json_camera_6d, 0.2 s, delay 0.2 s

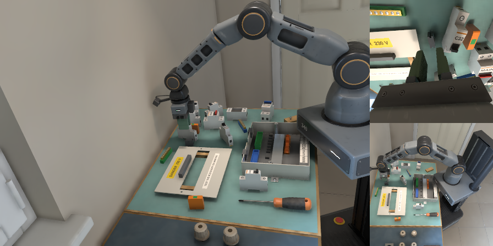R -1 5 1239, 16 86 48, 19 -51 84, 21. Base. Camera 703, -16 -86 -49
{"arm": {"position": [-0.001, 0.005, 1.239], "rotation": [-0.969, 0.043, 0.241, 0.187, -0.508, 0.841], "gripper": 0.021}, "base": [0.000, 0.000, 0.000]}

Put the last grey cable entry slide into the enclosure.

{"arm": {"position": [0.006, 0.052, 1.266], "rotation": [-0.972, 0.049, 0.229, 0.173, -0.507, 0.844], "gripper": 0.021}, "base": [0.000, 0.000, 0.000]}
